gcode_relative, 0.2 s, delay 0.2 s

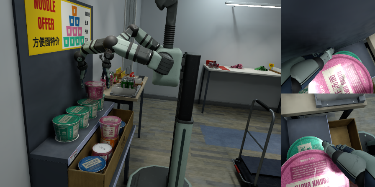R 518 -23 421, 68 26 -68, -54 -45 -71, 36, tips 58 74 73, 28 118 84, 5 127 88, -19 119 84. L 557 12 435, -59 -60 -54, -65 -4 76, 34, tips 58 -74 73, 28 -116 87, 4 -125 91, -19 -120 84. Base. Camera 57 1338 773, 11 -95 -29, -99 -13 7

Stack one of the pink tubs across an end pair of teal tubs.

T1 G91 G1 X-2.3 Y-6.1 Z7.9 A0.3 B-0.9 C7.1 S36.3
T2 G91 G1 X-0.5 Y6.0 Z7.2 A-0.3 B-0.5 C6.8 S34.1
